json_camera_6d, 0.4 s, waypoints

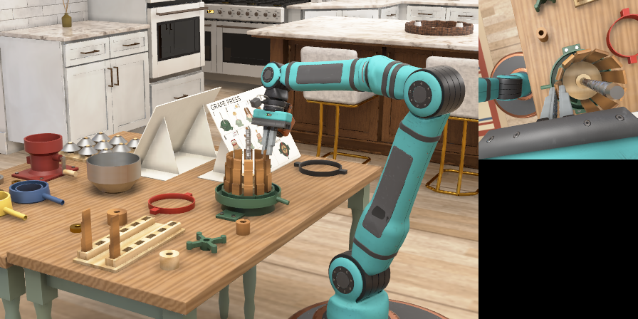R 83 -25 2277, -15 99 -1, -86 -13 49, 6. Camera 798, 0 -96 -28
{"arm": {"position": [0.083, -0.025, 2.277], "rotation": [-0.483, -0.085, -0.871, -0.862, -0.129, 0.490], "gripper": 0.006}}

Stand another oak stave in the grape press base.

{"arm": {"position": [0.083, -0.014, 2.280], "rotation": [-0.481, -0.088, -0.873, -0.862, -0.135, 0.488], "gripper": 0.000}}
